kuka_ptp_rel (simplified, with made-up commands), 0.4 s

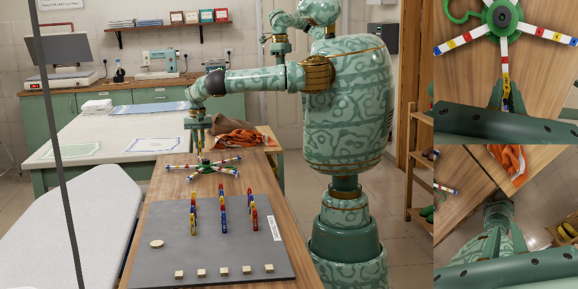R joints 131 45 -91 130 -92 113 -132, 299 -159 328, 0 0 -100, 0 -100 0, 21. L joints 95 19 -106 70 121 -89 9, 556 121 71, 0 1 -100, 93 37 0, 12. Torso joints 369. Base. Camera -371 1798 598, 44 -86 -27, -90 -44 -7

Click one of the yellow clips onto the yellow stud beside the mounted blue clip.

R: PTP_REL {A1 -0.04, A2 -0.02, A3 -0.09, A4 -0.13, A5 -0.07, A6 0.00, A7 -0.13}
L: PTP_REL {A1 -0.48, A2 -0.40, A3 -1.22, A4 -0.42, A5 -1.10, A6 1.97, A7 7.14}
L: GRIP(0.2)
